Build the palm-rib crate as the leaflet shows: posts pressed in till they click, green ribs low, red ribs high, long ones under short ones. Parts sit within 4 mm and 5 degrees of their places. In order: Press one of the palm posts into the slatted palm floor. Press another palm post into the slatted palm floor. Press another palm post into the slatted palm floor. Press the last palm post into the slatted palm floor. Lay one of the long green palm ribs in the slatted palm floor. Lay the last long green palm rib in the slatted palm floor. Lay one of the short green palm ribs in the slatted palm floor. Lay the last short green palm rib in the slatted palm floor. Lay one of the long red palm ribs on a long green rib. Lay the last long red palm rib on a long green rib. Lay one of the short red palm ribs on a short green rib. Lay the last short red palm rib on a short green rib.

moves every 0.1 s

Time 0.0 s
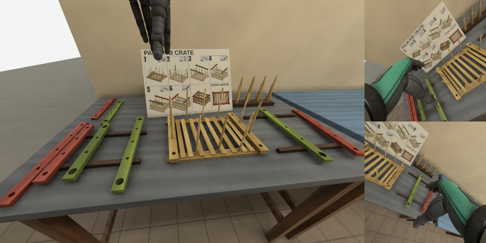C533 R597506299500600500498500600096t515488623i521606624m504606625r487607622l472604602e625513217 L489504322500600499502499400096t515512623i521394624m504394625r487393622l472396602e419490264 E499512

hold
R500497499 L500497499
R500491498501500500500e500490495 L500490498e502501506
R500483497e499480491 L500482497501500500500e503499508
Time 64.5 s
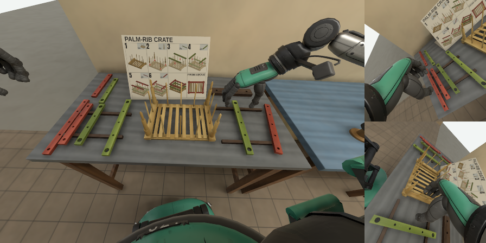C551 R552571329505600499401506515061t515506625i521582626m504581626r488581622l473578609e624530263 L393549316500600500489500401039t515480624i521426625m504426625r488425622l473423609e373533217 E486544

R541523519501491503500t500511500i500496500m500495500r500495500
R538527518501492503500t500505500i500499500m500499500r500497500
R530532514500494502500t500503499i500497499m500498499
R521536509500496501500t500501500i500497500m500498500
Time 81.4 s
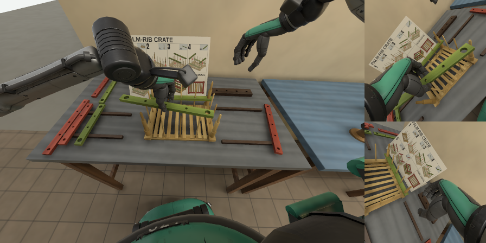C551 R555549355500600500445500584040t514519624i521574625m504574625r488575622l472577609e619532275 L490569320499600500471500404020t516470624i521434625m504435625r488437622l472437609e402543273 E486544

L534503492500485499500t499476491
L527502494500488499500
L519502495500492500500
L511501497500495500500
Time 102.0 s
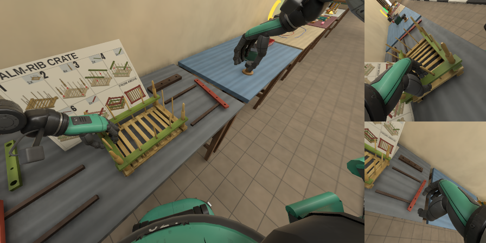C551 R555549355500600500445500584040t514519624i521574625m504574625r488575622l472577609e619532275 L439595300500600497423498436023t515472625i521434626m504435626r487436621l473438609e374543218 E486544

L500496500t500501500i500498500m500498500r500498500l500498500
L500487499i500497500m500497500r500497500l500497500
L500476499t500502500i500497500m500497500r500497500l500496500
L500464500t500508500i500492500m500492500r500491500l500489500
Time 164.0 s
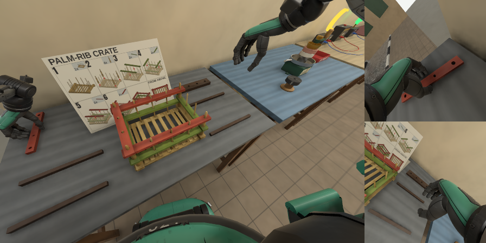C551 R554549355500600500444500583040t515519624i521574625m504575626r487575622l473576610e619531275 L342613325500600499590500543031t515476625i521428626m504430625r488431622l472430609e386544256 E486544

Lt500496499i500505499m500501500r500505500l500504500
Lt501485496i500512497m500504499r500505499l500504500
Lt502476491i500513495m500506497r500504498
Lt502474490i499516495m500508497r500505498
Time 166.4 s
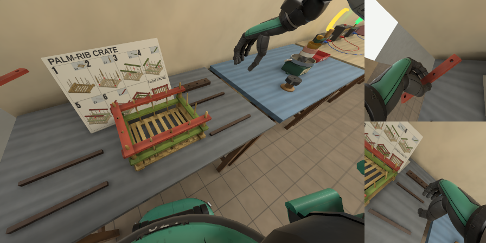C551 R554549355500600500444500583040t515519624i521574625m504575626r487575622l473576610e619531275 L362556322499600499593501464020t516469624i521433625m504434625r488436621l472436609e375526231 E486544

L546497493500518499500
L547497493500518499500
L546497493500519500500
L547497493500519500500
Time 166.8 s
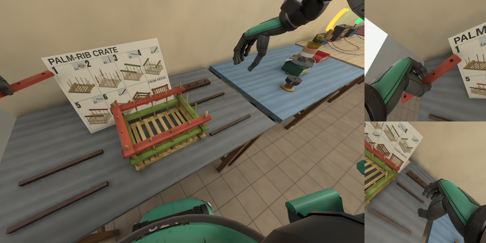C551 R554549355500600500444500583040t515519624i521574625m504575626r487575622l473576610e619531275 L382555319498600500580501440020t516469624i521433625m504434625r488436621l472436609e374526226 E486544

L546497493499519499500e499496495
L546497494499519499500t499476491r500503500
L546496494500519499500
L547497495500519499500
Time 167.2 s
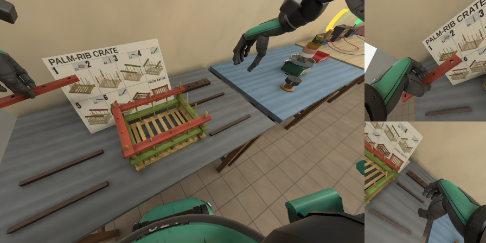C551 R554549355500600500444500583040t515519624i521574625m504575626r487575622l473576610e619531275 L402554316499600500561500420020t515469623i521434625m504434625r488435622l472436609e374526225 E486544

L546496498500519500500r500505498
L546497500500519500500
L546497501500519499500
L546497503499519499500e504493518
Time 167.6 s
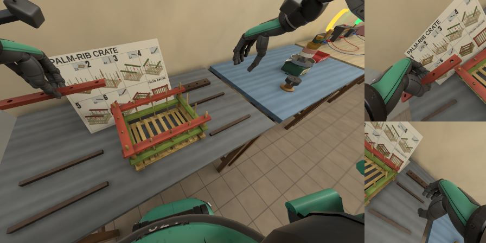C551 R554549355500600500444500583040t515519624i521574625m504575626r487575622l473576610e619531275 L421553316499600500536500407020t515469623i521434625m504434625r487436622l472436609e375525230 E486544

L545496505500519500500
L545496507500519500500
L545497509500519499500
L545497511500519499500
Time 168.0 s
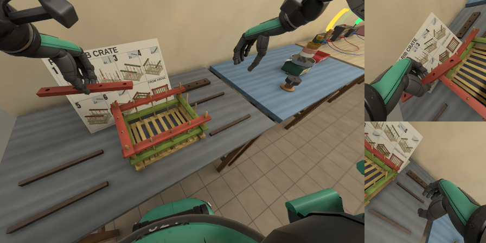C551 R554549355500600500444500583040t515519624i521574625m504575626r487575622l473576610e619531275 L440551320499600500509500400020t515469623i521434625m504434625r487436622l472436609e378522240 E486544

L545497512500519500500
L545497513500519500500e515493529
L545497512500518499500
L544496513501518499500
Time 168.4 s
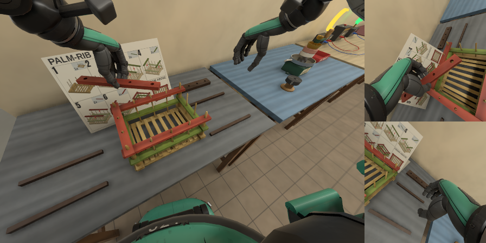C551 R554549355500600500444500583040t515519624i521574625m504575626r487575622l473576610e619531275 L460550325499600499481499402020t515469623i521434625m504434625r487436622l472436609e385519253 E486544

L544497513501519500500
L545497513500519500500
L545497513500519499500e524499527
L545497513500519499500e526499526
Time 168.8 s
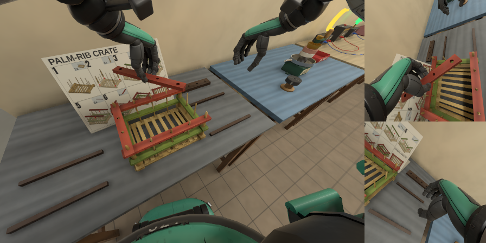C551 R554549355500600500444500583040t515519624i521574625m504575626r487575622l473576610e619531275 L479549331499600500454499411020t515469623i521434625m504434625r487436622l472436609e395519266 E486544

L544497513501519500500e530498526
L544497513501519500500e530500524
L544497513501518499500
L541502511500518499500
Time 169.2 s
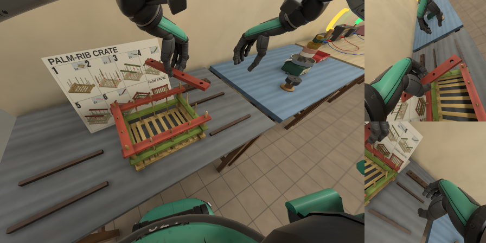C551 R554549355500600500444500583040t515519624i521574625m504575626r487575622l473576610e619531275 L497548337499600500432500427020t515469623i521434625m504434625r487435622l472436609e408519277 E486544

L537506510500518500500
L530515509500518500500
L523523507501517499500
L515533505501516499500
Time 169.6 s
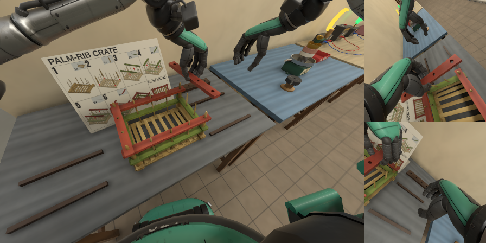C551 R554549355500600500444500583040t515519624i521574625m504575626r487575622l473576610e619531275 L509556340500600500415500447020t515469623i521434625m504434625r487435622l472436609e419524283 E486544

L508538503500514500500e507521504
L503533501500511500500e503517502
L501522500500507500500e500512500
L500514499500504500500
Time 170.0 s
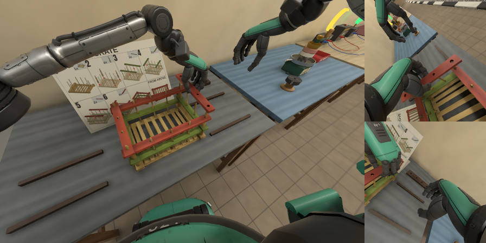C551 R554549355500600500444500583040t515519624i521574625m504575626r487575622l473576610e619531275 L511568341499600500408499460020t515469623i521434625m504434625r487435622l472436609e421532284 E486544

L500507500
hold
L499500500
hold
hold
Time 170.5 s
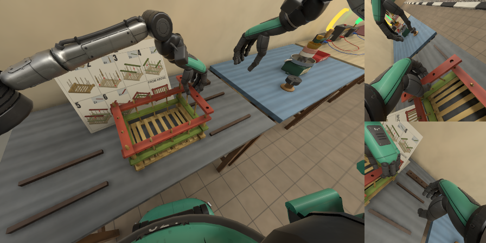C551 R554549355500600500444500583040t515519624i521574625m504575626r487575622l473576610e619531275 L511570341500600500408500461020t515469623i521434625m504434625r487435622l472436609e421533284 E486544

hold
L500500501500498500500
L500502501501497500500
L500506501
L499510500500499500500
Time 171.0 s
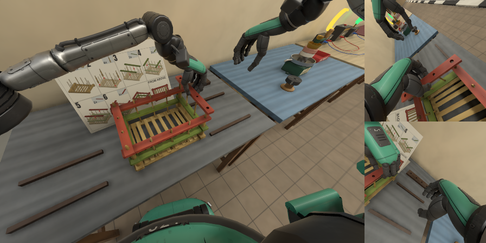C551 R554549355500600500444500583040t515519624i521574625m504575626r487575622l473576610e619531275 L511571341500600501409500458020t515469623i521434625m504434625r487435622l472436609e421533284 E486544

L499512500
L500511499t501476491m501507497r501504499
hold
L500502499
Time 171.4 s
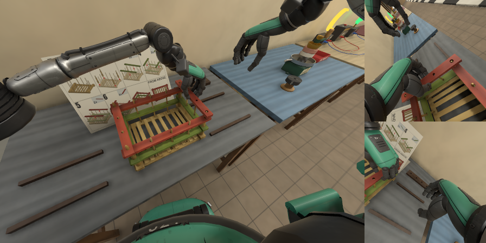C551 R554549355500600500444500583040t515519624i521574625m504575626r487575622l473576610e619531275 L511575341500600500409500458020t515469624i521434625m504434625r488435622l472436609e420535284 E486544

hold
hold
L500505500
L500511500
L500512500
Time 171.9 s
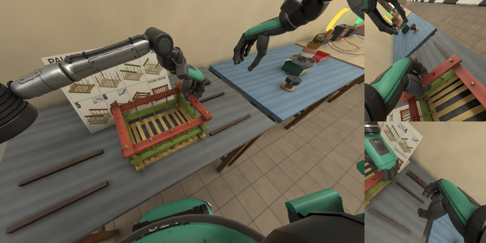C551 R554549355500600500444500583040t515519624i521574625m504575626r487575622l473576610e619531275 L511578341500600500409500458020t515469624i521434625m505434625r488435622l472436609e421537284 E486544

L500509500
L500505499
L500502499
hold
L500501500
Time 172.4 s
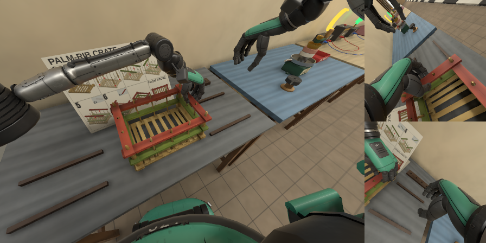C551 R554549355500600500444500583040t515519624i521574625m504575626r487575622l473576610e619531275 L511580341500600500409500458020t515469624i521434625m505434625r488435622l472436609e420538284 E486544

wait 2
L500500500t501488496i499508498m500503499r500502500
Lt500501500i500501500m500501500r500501500
L500499500i500499500m500499500r500499500l500499500
L499497499t500501500i500498500m500498500r500498500l500498500
L496488499500499500500t500501500i500498500m500497500r500497500l500497500
L492478498500498500500t500502500i500498500m500497500r500497500l500496500e493487498
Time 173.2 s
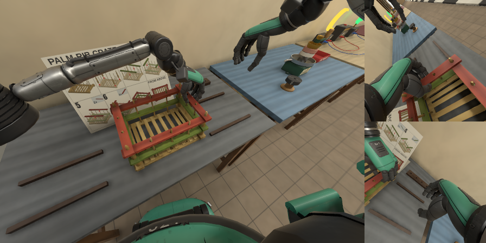C551 R554549355500600500444500583040t515519624i521574625m504575626r487575622l473576610e619531275 L511579341499600500409500458025t516472624i521431626m504432625r488434622l472435609e420537284 E486544

L479476495500495499500t500508500i500494500m500493500r500492500l500489500e480486492
L466480492500492500500i500495500m500495500
L458485491500490500500t500506501
L457489491500489500500
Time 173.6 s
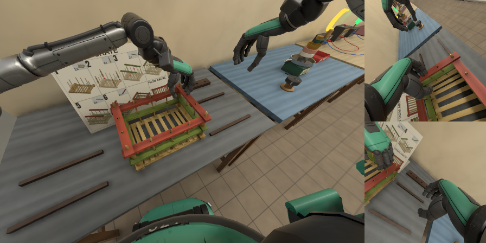C551 R554549355500600500444500583040t515519624i521574625m504575626r487575622l473576610e619531275 L498570338500600501415500448039t515479624i521426626m504426625r488426622l472424609e409533279 E486544

L457491491500489500500
L457491490499489500500e468494475
L456491490499489500500e470493474
L456491490499489500500e473495473
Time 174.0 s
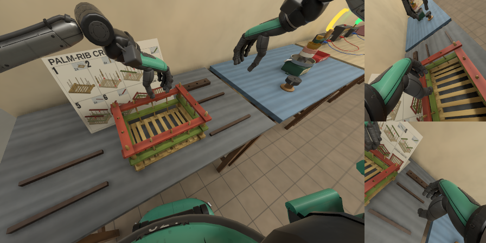C551 R554549355500600500444500583040t515519624i521574625m504575626r487575622l473576610e619531275 L480566334500600501424501435040t515480625i521426626m504426625r488425622l472423609e395531268 E486544

L456491491500489500500e475497472
L457491491500489501500e477496471
L457492490499489501500e479497471
L457490491499489500500e481497470
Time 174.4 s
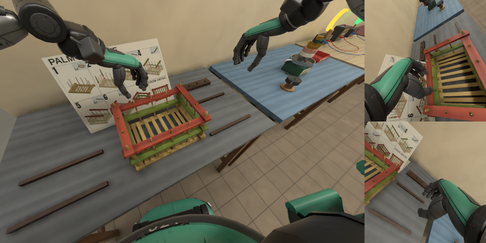C551 R554549355500600500444500583040t515519624i521574625m504575626r487575622l473576610e619531275 L461562330500600501436500423040t515480625i521426626m504426625r488425622l472423609e385529255 E486544

L457491491500490500500e482498468
L457490490500490500500
L457491490499489500500
L456491490499489500500
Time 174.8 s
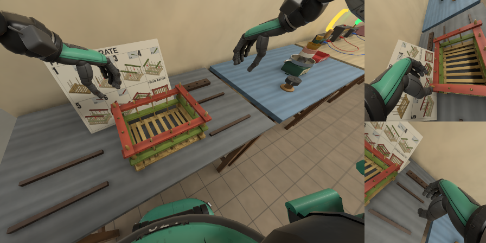C551 R554549355500600500444500583040t515519624i521574625m504575626r487575622l473576610e619531275 L445559327500600501447501415040t515480625i521426626m504426625r488425622l472423609e378529242 E486544

L456491491500489501500
L457491491500489501500
L457491490500489500500
L457491490500489500500
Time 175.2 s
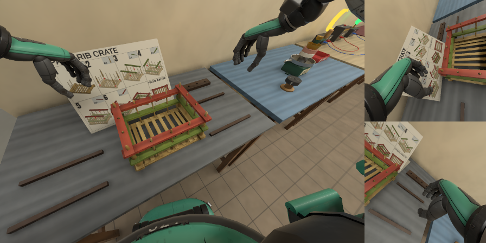C551 R554549355500600500444500583040t515519624i521574625m504575626r487575622l473576610e619531275 L424555322500600501464501407040t515480625i521426626m504426625r488425622l472423609e374529229 E486544

L456491491499489500500
L456491491499489500500
L457491491500489500500
L459491491500490500500
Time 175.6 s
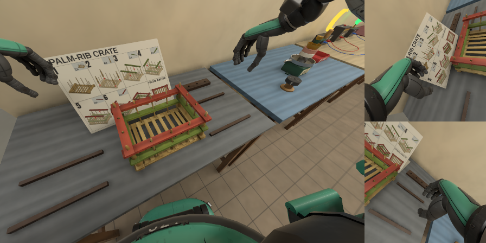C551 R554549355500600500444500583040t515519624i521574625m504575626r487575622l473576610e619531275 L408552319500600500477500403040t515480625i521426626m504426625r488425622l472423609e373529219 E486544

L466493492500492501500
L474495494500494501500
L486497497500496500500
hold
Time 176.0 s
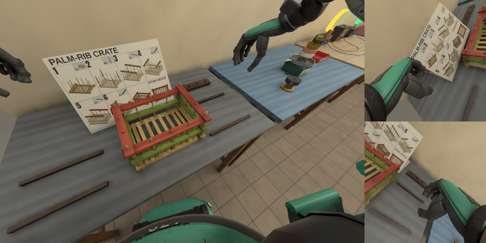C551 R554549355500600500444500583040t515519624i521574625m504575626r487575622l473576610e619531275 L394549316500600500489500401040t515480625i521426626m504426625r488425622l472423609e373529214 E486544

hold
hold
hold
hold
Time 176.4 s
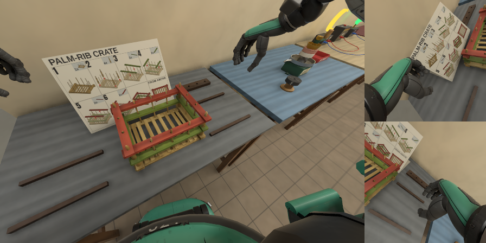C551 R554549355500600500444500583040t515519624i521574625m504575626r487575622l473576610e619531275 L394549316500600500489500401040t515480625i521426626m504426625r488425622l472423609e373529214 E486544

hold
hold
hold
hold
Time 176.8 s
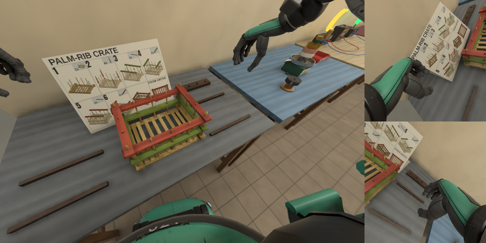C551 R554549355500600500444500583040t515519624i521574625m504575626r487575622l473576610e619531275 L395549316500600500489500401040t515480625i521426626m504426625r488425622l472423609e373529214 E486544

hold
